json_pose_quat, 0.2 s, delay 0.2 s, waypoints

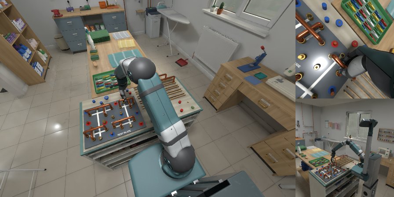R 576 122 104, -59 -4 -81, 80 6 -59, 7, tips 15 36 124, 24 59 125, 7 59 125. Base. Head -21 51. Camera 11 147 792, 58 -22 -78, -35 -94 0
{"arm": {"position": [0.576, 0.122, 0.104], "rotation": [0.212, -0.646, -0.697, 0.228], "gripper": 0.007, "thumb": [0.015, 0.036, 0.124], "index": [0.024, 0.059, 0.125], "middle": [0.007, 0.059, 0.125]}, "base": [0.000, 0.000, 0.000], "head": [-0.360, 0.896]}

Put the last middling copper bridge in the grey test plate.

{"arm": {"position": [0.577, 0.125, 0.102], "gripper": 0.004, "thumb": [0.015, 0.038, 0.124], "index": [0.023, 0.057, 0.124], "middle": [0.006, 0.056, 0.123]}, "base": [0.000, 0.000, -0.001]}
